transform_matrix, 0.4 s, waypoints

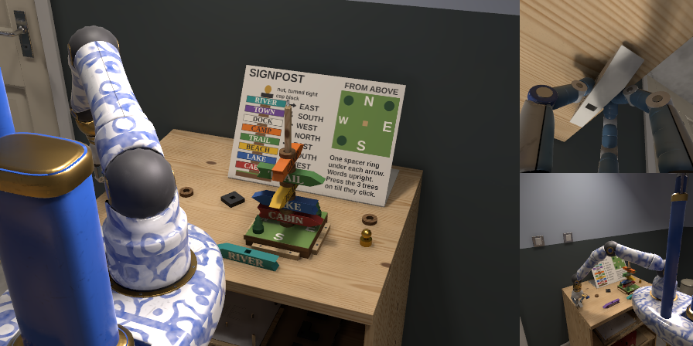R 535 382 779, 29 -5 -95, -3 100 -6, 16, tips 0 -24 146, 5 10 141, -7 10 141. Base. Camera -704 -517 1666, 80 32 -51, 37 -93 -2
matrix: -0.956 -0.027 0.292 0.535 -0.043 0.998 -0.051 0.382 -0.290 -0.061 -0.955 0.779; gripper: 0.016; thumb: 0.000 -0.024 0.146; index: 0.005 0.010 0.141; middle: -0.007 0.010 0.141
base: 0.000 0.000 0.000

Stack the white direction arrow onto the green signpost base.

matrix: -0.956 -0.027 0.292 0.536 -0.043 0.998 -0.050 0.382 -0.290 -0.061 -0.955 0.793; gripper: 0.001; thumb: 0.000 0.002 0.132; index: 0.000 -0.009 0.133; middle: 0.000 -0.009 0.132
